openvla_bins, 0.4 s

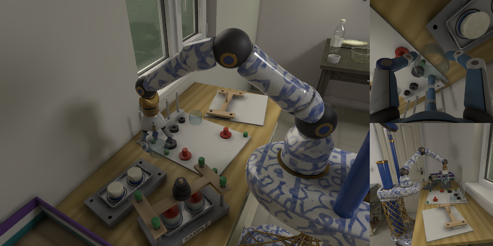R -110 83 952, 7 81 58, -95 -12 29, 65, tips 0 -40 147, 36 20 146, -35 21 147. Base. Camera 744, -5 -82 -58

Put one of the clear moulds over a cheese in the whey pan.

75 160 86 128 129 130 90 128 128 128 128 128 128 128 128 128 128 128 128
